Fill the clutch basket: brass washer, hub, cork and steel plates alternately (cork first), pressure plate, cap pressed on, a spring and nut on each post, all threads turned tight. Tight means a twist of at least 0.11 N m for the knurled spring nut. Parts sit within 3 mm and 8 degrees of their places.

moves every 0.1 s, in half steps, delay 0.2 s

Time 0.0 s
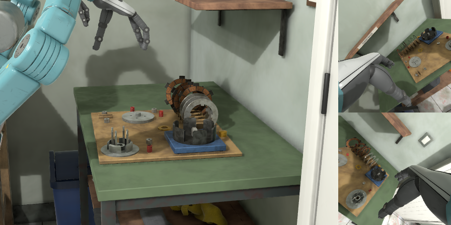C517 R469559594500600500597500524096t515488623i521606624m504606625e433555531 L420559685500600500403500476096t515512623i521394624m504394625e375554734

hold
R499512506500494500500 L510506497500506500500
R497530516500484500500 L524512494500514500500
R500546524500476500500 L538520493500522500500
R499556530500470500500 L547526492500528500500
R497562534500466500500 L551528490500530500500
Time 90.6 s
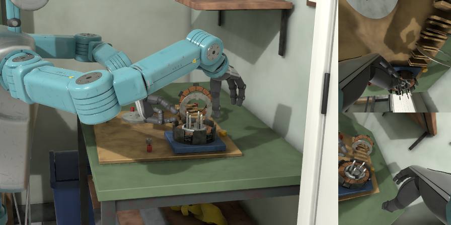C517 R537598592511599513560483578070t515504624i521589625m504589625e461575529 L502618637588510454517402511000t515464624i516441626m507457568e430585721

L495492512475476516500m499500502
L497492512475476516500m500500502
L499490512475476516500m500500502
L499492512475476518500
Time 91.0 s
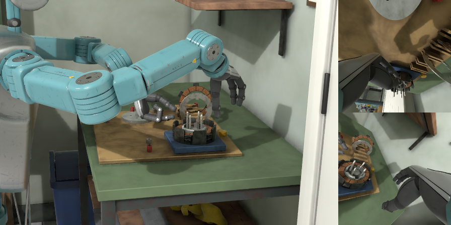C517 R537598592511599513560483578070t515504624i521589625m504589625e461575529 L501617640594515468525408531000t515464624i516441626m506457572e430588723

L499492512477476518500
L501492514477476516500
L501492514475476516500
L501492514475476516500
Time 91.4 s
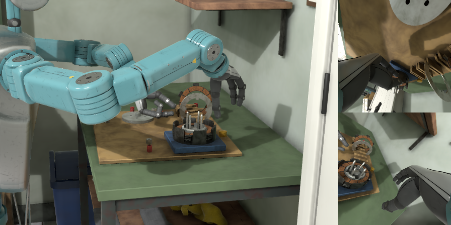C517 R537598592511599513560483578070t515504624i521589625m504589625e461575529 L501615643596523482529419552000t515464624i516441626m506457574e429590723

L501492514477476516500
L503492514477478516500
L503492514475478516500
L503490514475476516500
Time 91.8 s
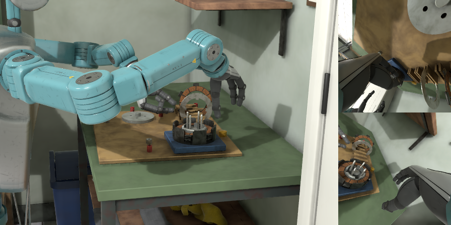C517 R537598592511599513560483578070t515504624i521589625m504589625e461575529 L501614647594533494527434570000t515464624i516441626m506457574e428592724

L503490514477476518500
L503492512477476518500
L505492514475476516500
L505492516475476516500
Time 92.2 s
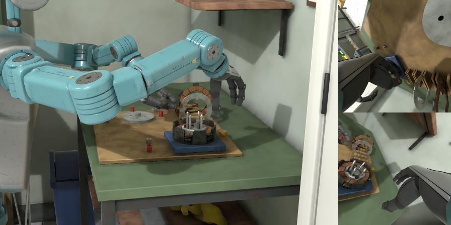C517 R537598592511599513560483578070t515504624i521589625m504589625e461575529 L502612650589545504521451585000t515464624i516441626m506457574e428594724

L505492516477476516500
L505492514477476516500
L505492514475476516500
L505492516475476516500
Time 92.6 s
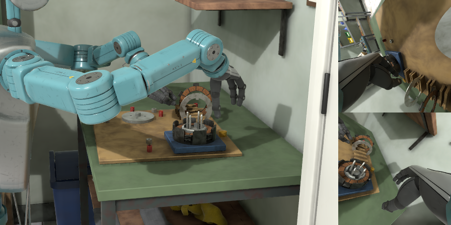C517 R537598592511599513560483578070t515504624i521589625m504589625e461575529 L502611654582557510510469595000t515464624i516441626m506457574e427596725

L505492516477476516500
L505492516477476518500
L507492515477478516500
L505496512483484511500
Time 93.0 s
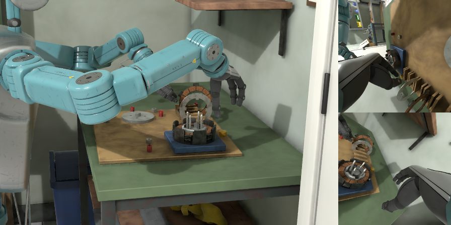C517 R537598592511599513560483578070t515504624i521589625m504589625e461575529 L503610657572569513494487599000t515464624i516441626m506457574e427597725

L503498508489490507500
hold
hold
hold
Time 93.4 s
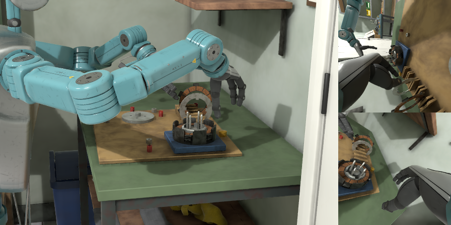C517 R537598592511599513560483578070t515504624i521589625m504589625e461575529 L504609659563577511483499599000t515464624i516441626m506457574e426598725

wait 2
L514506503499498506500t500503500i500499499
L527512506497498512500
L529516506499500510500
L524518504499502506500
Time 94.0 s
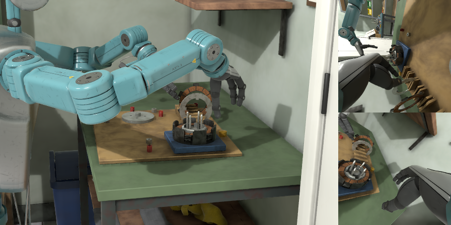C517 R537598592511599513560483578070t515504624i521589625m504589625e461575529 L505609660562578511482500598001t515465624i516441626m506457574e427598724

L516514503
L510510501
hold
L502502500
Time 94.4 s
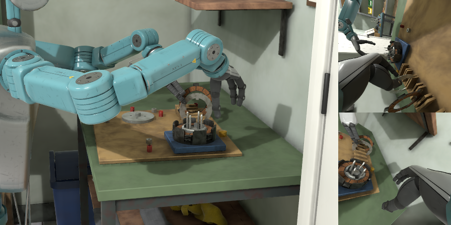C517 R537598592511599513560483578070t515504624i521589625m504589625e461575529 L510613661557581510482500598003t515467624i516441625m506456574e428597721

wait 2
Lt500498500i500501500
Lt500495500i500503500
hold
Lt500496500i500503500
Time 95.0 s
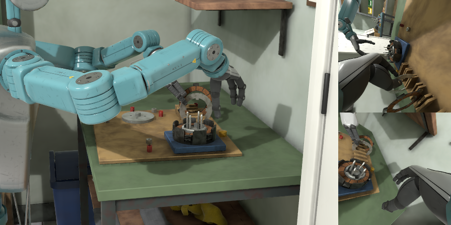C517 R537598592511599513560483578070t515504624i521589625m504589625e461575529 L511613661557581510482500598003t515467624i516441625m506456574e429597720

Lt500496500i500503500
Lt500496500i500503500
Lt500496500i500504500
Lt500498500
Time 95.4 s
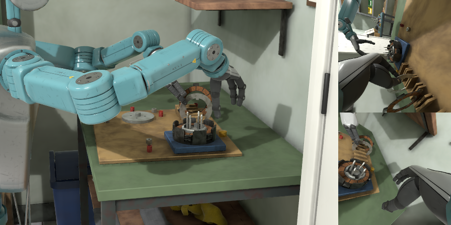C517 R537598592511599513560483578070t515504624i521589625m504589625e461575529 L511613661557581510482500598000t515461624i516444625m506456574e429597720

Lt500497499i500503499
Lt501493497i501507497m500500497
Lt501489496i502509496
Lt501490496m500500497
Lt501490496i502510496m500500497
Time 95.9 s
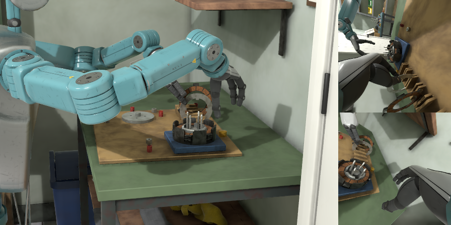C517 R537598592511599513560483578070t515504624i521589625m504589625e461575529 L511613661557581510482500598000t515459624i516446625m506456574e429597720

L500494500m500500497
L500484500m500500497
L502470500m500500497
L502460500502500500500
